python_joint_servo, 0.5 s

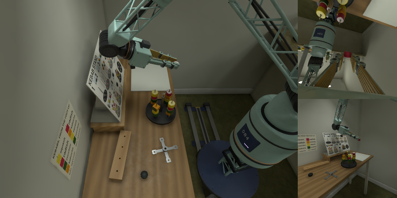R joints 27 47 92 -23 103 -16, 483 -372 305, -91 3 -42, -3 -100 0, 30. Torso joints 158. Base. Camera 821 286 874, -20 -61 -77, -96 26 5
arm.servo_j([0.464, 0.825, 1.603, -0.404, 1.793, -0.287])
arm.gripper.move(0.030)
torso.move(0.158)
base.move(0.000, 0.000, 0.000)

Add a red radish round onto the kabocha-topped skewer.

arm.servo_j([0.287, 0.863, 1.692, -0.602, 1.769, -0.330])
arm.gripper.move(0.000)
